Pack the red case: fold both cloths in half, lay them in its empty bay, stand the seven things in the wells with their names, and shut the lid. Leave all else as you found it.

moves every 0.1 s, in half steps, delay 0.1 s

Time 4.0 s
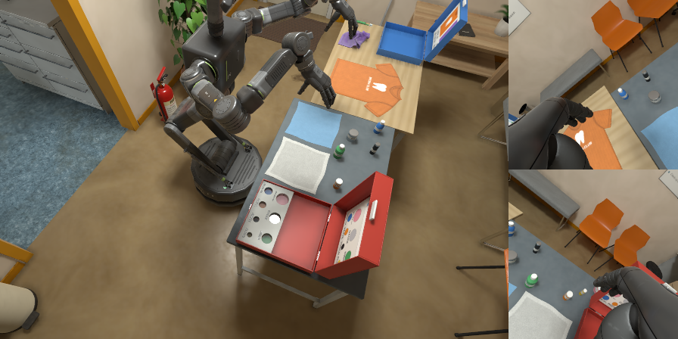C559 R564686443500600500592500460096t515488623i521606624m504606625r487607622l472604602e488669404 L604687547500600500408500540096t515512623i521394624m504394625r487393622l472396602e565693611

hold
hold
hold
R506528511500498500500t500504501i500497501m500496500r500496500l500497502 L499520493t500497501i500503501m500504500r500504500l500503502e493504513
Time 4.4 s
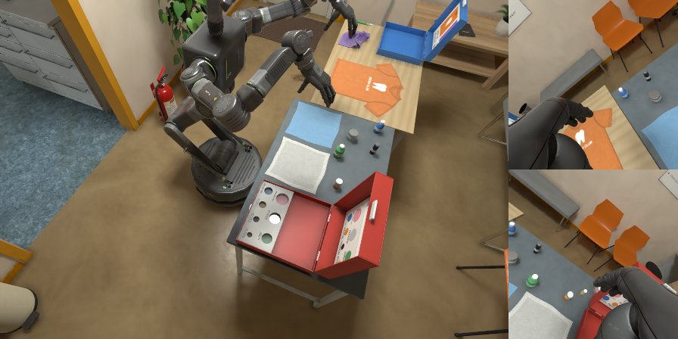C559 R564686444500600500592500460096t515488623i521606624m504606625r487607622l472604602e488669404 L604687548500600500408500540096t515512623i521394624m504394625r487393622l472396602e565693611

R516560526500494500500t500509501i500491501m500491500r500491500l500493504 L500544490500502500500t500491501i500509501m500509500r500510500l500507504e488512523
R526592541500492500500t500504501i500495501m500500501r500495500l500496502 L501570486500504500500t500497501i500504501m500501500r500506500l500504502e484522528
R531604544500492500500t500507502i500496501m500497500r500493500l500495502 L505580481500506500500t500492502i500503501m500502500r500506500l500504502
R529612548500492500500t500504500i500498500m500496500r500497500 L504592476499506498500t500496500i500503500m500504500
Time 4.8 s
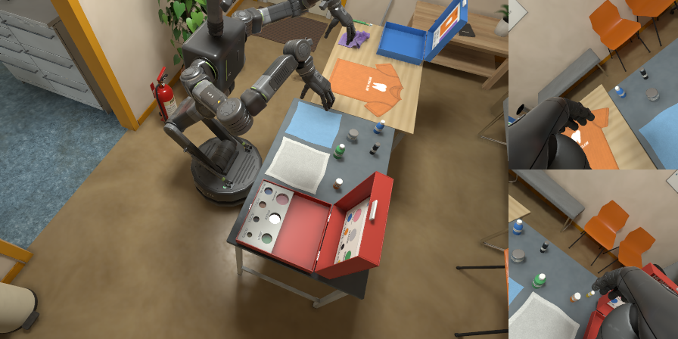C559 R569701450499600500593500464091t515494625i521599626m504602626r488599622l472597606e493676405 L604698545500600500409500542092t515506625i521400626m504398625r488401622l472403606e563697615

R526612548500492497500t500504500i500496500m500497500r500496500 L504600476499506498500t500497500m500505500r500504500l500501501
R523612551500492497500t500500499m500496500l500502499 L503604475499508498500t500500499i500502499m500505500
R522612549500492497500i500501500m500499500 L501608476500510500500t500502500i500498500m500501500
R520614550500492500500t500504500i500499500m500498499 L501614473500510500500t500495500i500501500m500502500
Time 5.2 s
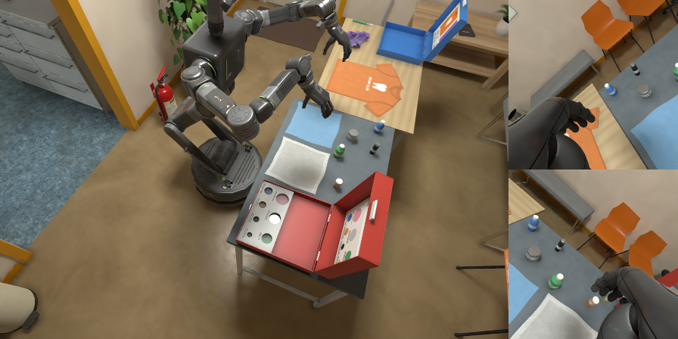C559 R574723460500600500595500469083t515498625i521596626m504597626r488595622l473593608e499686407 L606718540500600500411501546084t515503625i521404626m504404625r488405622l472404607e560705618

R520614550500492500500t500501500m500498500 L501620473500510500500t500499500l500499500
R520614550502492499500t500503500m500499500 L503620472499510498500i500501500m500501500l500501500
R520612550502492499500t500499500m500498500 L501620473499510498500t500496500i500503500m500503500l500501500
R520612550502492499500t500502500m500499500 L500622474499510498500t500501500i500499500m500501500
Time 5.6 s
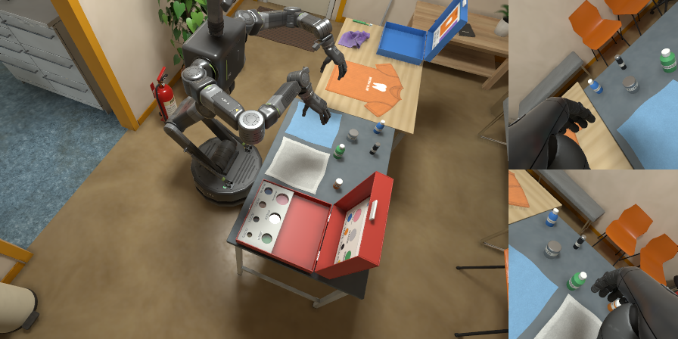C559 R579745470500600500597500474079t515501625i521594626m504595625r488595622l473593608e506697412 L607742535501600499415501552080t515500625i521405626m504406625r488405622l473407608e558714619

R522612549499492498500t500499500 L498622476500510500500t500496500i500502500m500501500
R524612548500492497500 L499622477500510500500t500502500i500499500m500499500
R526610548500492497500 L499620477502508499500
R527606545502492499500 L498616478500506497500
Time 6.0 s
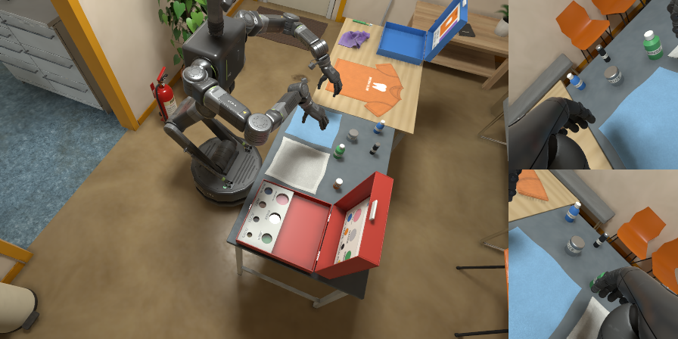C559 R584767479501600500598499479080t515500625i521594626m504595625r488595622l473593608e512709420 L607766531500600500418500558079t515500625i521406626m504406625r488405622l473408608e556724618

R526598541500492500500 L495604481499506498500
R522582534499494498500 L494586487
R517562525500496497500 L497564490
R509536514 L498536494
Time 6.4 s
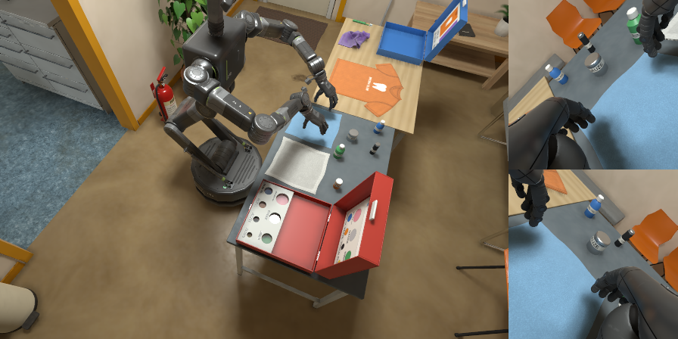C559 R589784486501600499599499484080t515500625i521594626m504595625r488595622l473593608e516718429 L607784528500600499420501560080t515501625i521405626m504406625r488405622l473408608e554731615

R503512503502498499500 L497514497
hold
R497496500
hold
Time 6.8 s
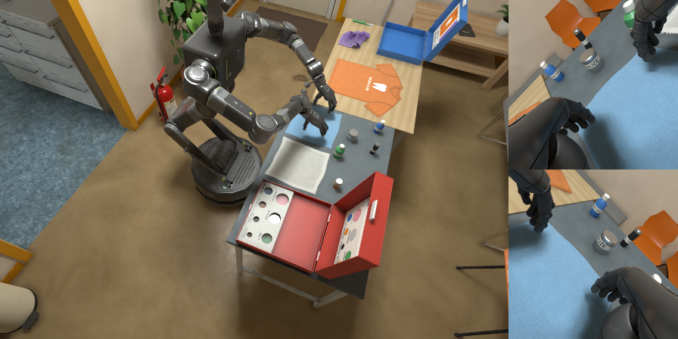C559 R589786487501600500599499485080t515500625i521594626m504595625r488595622l473593608e516719429 L606786528501600499420501560080t515501625i521405626m504406625r488405622l473408608e554732614

hold
L499496498
R497496500 L496494498
L496492498
hold
R496496498
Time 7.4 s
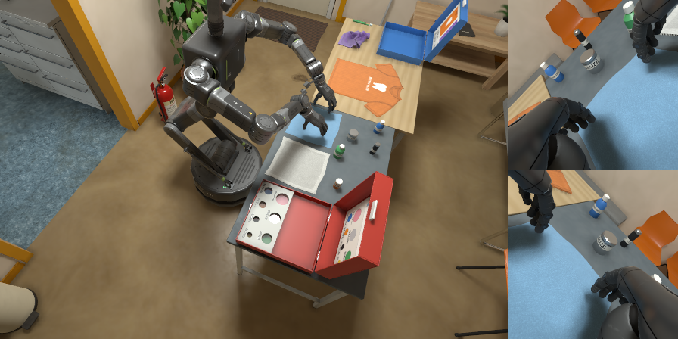C559 R589785487501600500599499485080t515500625i521594626m504595625r488595622l473593608e516719429 L606785528501600499420501560080t515501625i521405626m504406625r488405622l473408608e554732615

hold
hold
R497516497 L497516497
R498532494 L498532494
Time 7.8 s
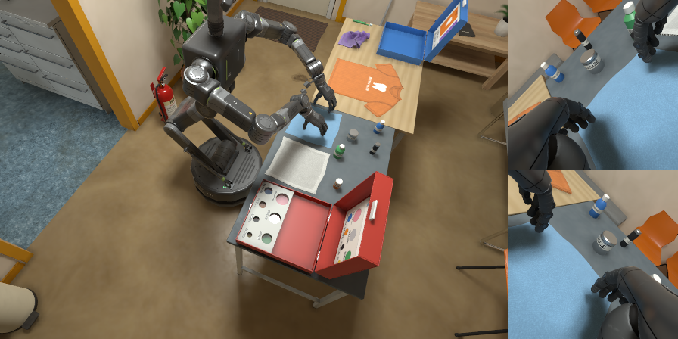C559 R589786487501600500599499485080t515500625i521594626m504595625r488595622l473593608e516719429 L606786528501600499420501560080t515501625i521405626m504406625r488405622l473408608e554732614

R498544494 L498544494
R499538496 L499536496
R497530500 L497528500
R497518500 L497518500
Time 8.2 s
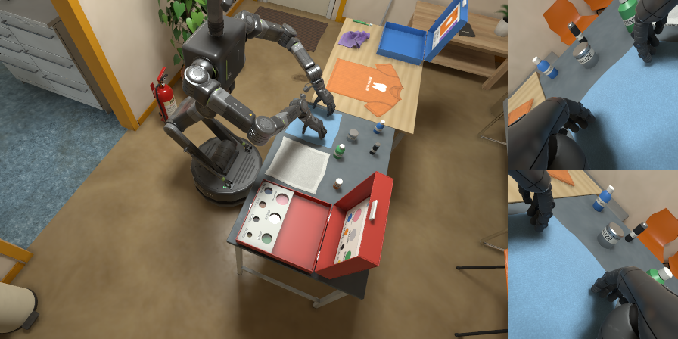C559 R589794486501600500599499485080t515500625i521594626m504595625r488595622l473593608e515723431 L606794527501600499420501560080t515501625i521405626m504406625r488405622l473407608e553736613

L499508498
hold
R499498498
Lt500499500m500501500r500504500l500501500
Lt500494501i500503500m500502500r500505500
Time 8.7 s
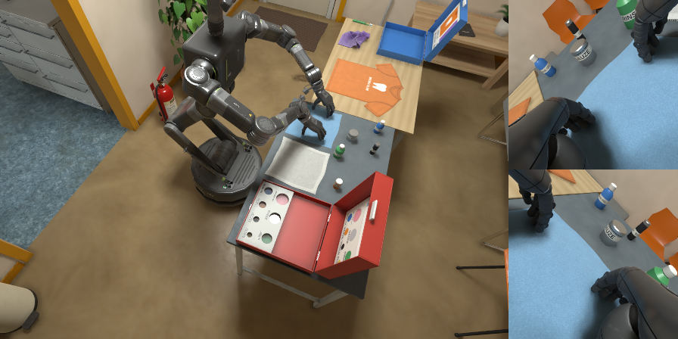C559 R589795486501600500599499485080t515500625i521594626m504595625r488595622l473593608e515724431 L606795527501600499420501560080t515501625i521405626m504406625r488405622l473407608e552736612

Rt500504500i500497500m500495500r500495500l499494502 Lt500491501i500504501m500503500
Lt500491501m500503500r500502500
Ri500497500m500495500r500495500l500495501 Li500503500l499498499
Rt500503500i500497500m500495500r500495500l500500499 Lr500501500
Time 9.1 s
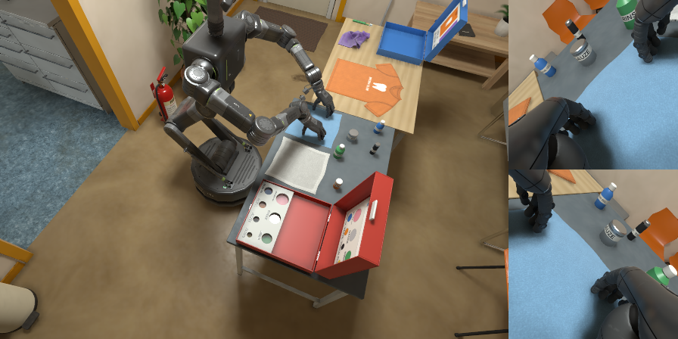C559 R589795486501600500599499485073t515503625i521592626m504590625r488591622l473585610e515724431 L606795527501600499420501560071t515495626i521409627m504409625r488410622l474412609e552736612

Rt500503500i500497500m500495500r500495500l499502499 Lt500506499i500496499m500502500r500502500l499499500
Rt500503500i500497500m500495500r500495500l499503498 Lt500503499i500500499m500505500r500505500l499501500
Rt500504500i500497500m500495500r500495500l499503498 Li500502500m500505500r500505500
Ri500497500m500495500r500495500l499503498 Li500504500m500505500r500505500l500502499
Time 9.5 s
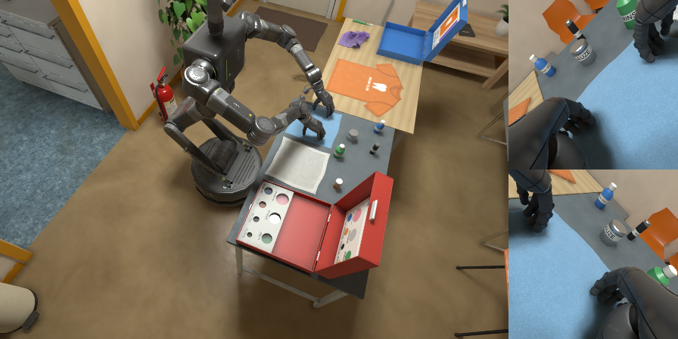C559 R589795486501600500599499485065t515506625i521588626m504584625r488585622l473583611e515724431 L606795527501600499420501560071t515497625i521409626m504413625r488414622l473413610e552736612

Rt500504500i500497500m500495500r500495500l499508498 Lt500498500i500504500m500505500r500505500l500503499
Rt500504500i500496500m500495500r500495500 Lm500505500r500505500l500503500
Rt500504500m500495500r500495500 Lt500497500i500504500m500505500r500505500l500505500
Rt500504500i500496500m500495500r500495500 Li500504500m500505500r500505500l500505500
